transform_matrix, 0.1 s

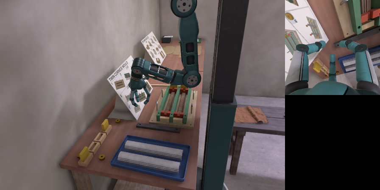R 310 0 122, -5 5 -100, -57 82 7, 44, tips 0 -30 152, 26 15 153, -26 15 152. Base. Camera -6 945 701, 26 -84 -47, -96 -26 -8
matrix: -0.817 -0.574 -0.053 0.310 -0.576 0.816 0.049 0.000 0.016 0.070 -0.997 0.122; gripper: 0.044; thumb: 0.000 -0.030 0.152; index: 0.026 0.015 0.153; middle: -0.026 0.015 0.152
base: 0.000 0.000 0.000

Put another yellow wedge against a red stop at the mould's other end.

matrix: -0.726 -0.686 -0.042 0.327 -0.687 0.725 0.033 0.057 0.008 0.053 -0.999 0.120; index: 0.026 0.016 0.153
